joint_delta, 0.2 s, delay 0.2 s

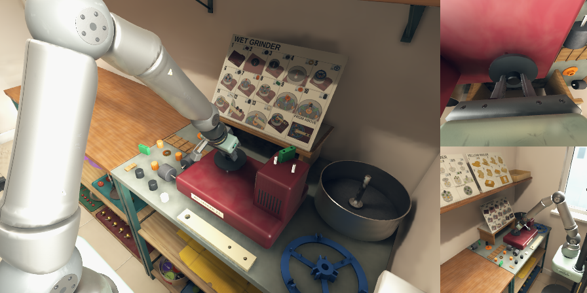R joints -11 24 -7 118 1 9 4, 588 38 968, 49 0 -87, 0 100 0, 31. Torso joints 537. Base. Camera 62 -350 1494, 62 50 -60, 63 -78 0

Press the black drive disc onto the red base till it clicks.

R532472521540504522481471
